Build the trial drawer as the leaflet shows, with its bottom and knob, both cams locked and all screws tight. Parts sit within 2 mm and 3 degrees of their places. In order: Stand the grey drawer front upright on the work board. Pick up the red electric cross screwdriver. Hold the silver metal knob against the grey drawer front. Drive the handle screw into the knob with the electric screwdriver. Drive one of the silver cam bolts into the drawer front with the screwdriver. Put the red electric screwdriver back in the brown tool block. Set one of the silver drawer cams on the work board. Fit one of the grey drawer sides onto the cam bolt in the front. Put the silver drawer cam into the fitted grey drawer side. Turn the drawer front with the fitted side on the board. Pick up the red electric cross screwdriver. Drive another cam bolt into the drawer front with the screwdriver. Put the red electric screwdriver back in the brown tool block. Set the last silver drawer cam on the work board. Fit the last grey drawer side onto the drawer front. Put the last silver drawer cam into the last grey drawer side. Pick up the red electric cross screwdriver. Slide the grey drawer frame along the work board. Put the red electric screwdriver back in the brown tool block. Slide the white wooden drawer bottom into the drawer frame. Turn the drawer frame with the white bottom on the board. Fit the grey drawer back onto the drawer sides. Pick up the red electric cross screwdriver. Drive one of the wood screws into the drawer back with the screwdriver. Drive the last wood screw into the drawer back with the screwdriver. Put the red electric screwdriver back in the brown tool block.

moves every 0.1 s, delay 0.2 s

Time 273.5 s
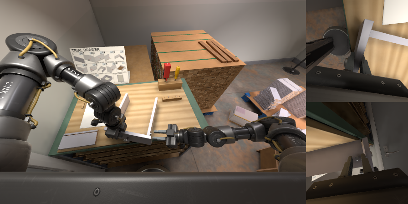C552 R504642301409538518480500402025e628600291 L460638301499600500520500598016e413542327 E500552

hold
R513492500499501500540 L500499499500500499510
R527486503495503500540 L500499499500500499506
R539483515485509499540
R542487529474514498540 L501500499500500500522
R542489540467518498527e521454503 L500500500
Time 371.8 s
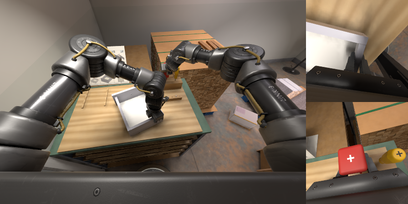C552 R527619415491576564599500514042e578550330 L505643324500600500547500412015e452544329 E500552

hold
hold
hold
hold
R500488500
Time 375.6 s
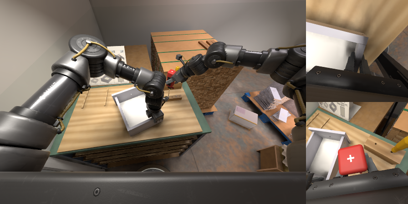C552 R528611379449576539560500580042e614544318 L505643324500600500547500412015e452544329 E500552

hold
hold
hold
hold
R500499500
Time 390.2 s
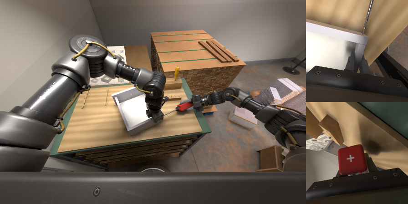C552 R552645353412547505533569436042e633592291 L505643324500600500547500412015e452544329 E500552

R496499497 L505500503
R495500497 L506500503
R493500496 L507500503
R492500496 L507500503
R491500495 L508500504
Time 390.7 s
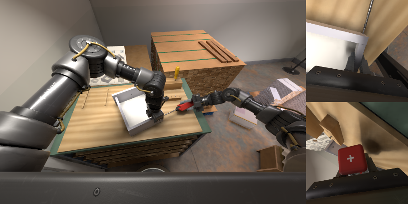C552 R552645353412547506533569436042e634592291 L505643325500600500547500412015e452544329 E500552

R490501495
L508500504502500498500
hold
R489500495
hold
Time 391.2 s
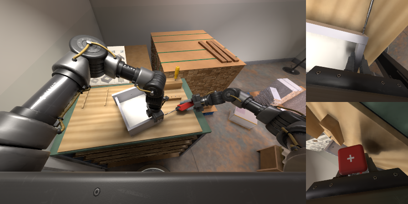C552 R552645353412548507533570436042e634592291 L505643325500600500547500412015e452544329 E500552

hold
R490501495
R490501495
R490501495 L509500504
hold
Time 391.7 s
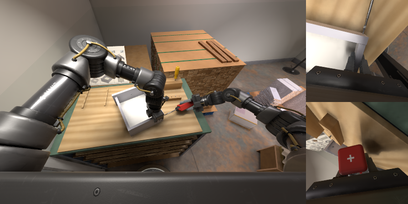C552 R552645352412548507533570436042e634592290 L505643325500600500547500412015e452544329 E500552

hold
L508500503
hold
hold
hold
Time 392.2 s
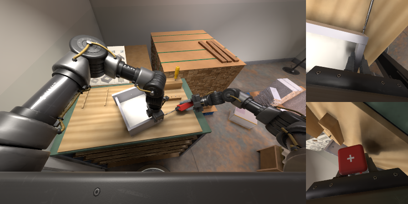C552 R551645352412547507533570436042e634592290 L506643325500600500547500412015e452544329 E500552

hold
hold
hold
hold
hold
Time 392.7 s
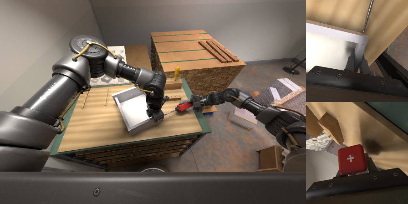C552 R551645352412547507533570436042e634592290 L506643325500600500547500412015e452544329 E500552

hold
hold
R492500495
R491500495
hold
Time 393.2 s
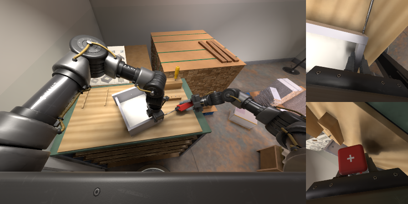C552 R551645352412547507533570436042e634592290 L506643325500600500547500412015e452544329 E500552

R490500495
hold
R490500495 L508500503
R489501494
hold
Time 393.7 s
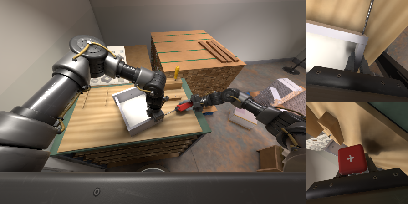C552 R551645352412547507533570437042e634592290 L506643325500600500547500412015e452544329 E500552

R489501494
R488500494
R488500494
R488500494
R487501494
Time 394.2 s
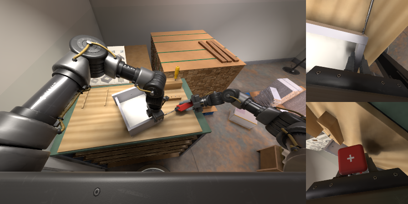C552 R550645352412547507533570437042e634593290 L506643325500600500547500412015e452544329 E500552

hold
R487501493
R487500493
R487500493
R486500493
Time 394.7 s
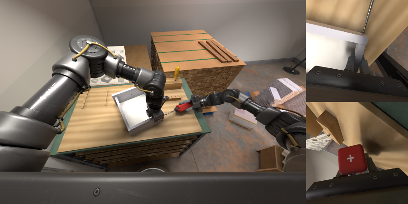C552 R550645352412547507533570437042e634593290 L505643325500600500547500412015e452544329 E500552

R486501493
R486501493
R486501493
R485501492
hold
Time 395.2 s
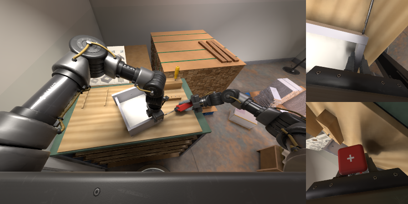C552 R550645351412547507533570437042e634593289 L505643325500600500547500412015e452544329 E500552

R485501492
L509499503
R484501492
hold
R484501492
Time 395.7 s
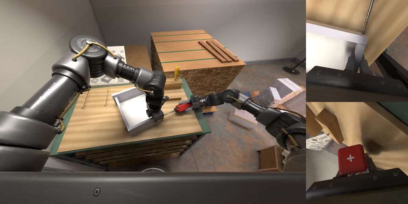C552 R549645351412547507533570437042e634593289 L505643325500600500547500412015e452544329 E500552

R484501492
R484501492
R484501492
R484501492
L510499504
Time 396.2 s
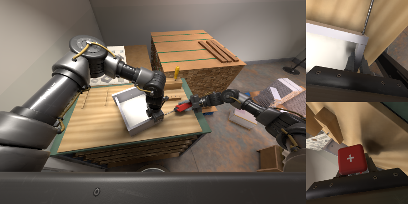C552 R549645351412547507533570437042e634593289 L505643325500600500547500412015e452544329 E500552

hold
hold
R485501492
hold
hold
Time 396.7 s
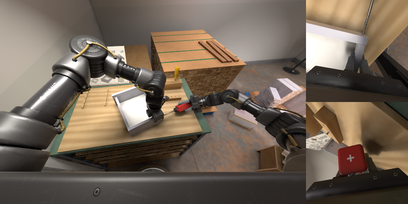C552 R548645351412547507533571437042e634593289 L505643325500600499547500412015e452544329 E500552

hold
R489501495 L507499502
R492500497498499500500 L503499501502500499500
R495499499499500500500 L500499499501500500500
R499498501500501500500 L498499498
R502498502
